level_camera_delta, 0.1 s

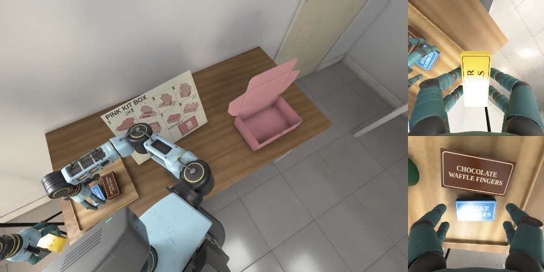R -471 845 107, 0 100 0, 62 0 -79, 102, tips 19 -59 131, 19 59 131, -19 60 132, -19 -59 131. L -526 738 -63, 0 100 0, -27 0 -96, 39, tips 19 27 130, 19 -28 131, -19 -28 131, -19 27 131. Base. Camera 898, 1 91 42, 100 -1 0

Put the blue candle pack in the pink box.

R500520501500500500489t500503500i500495501m500495501r500505501 L500500500500500500485t500493498i500512497m500512497r500488497 B500500500
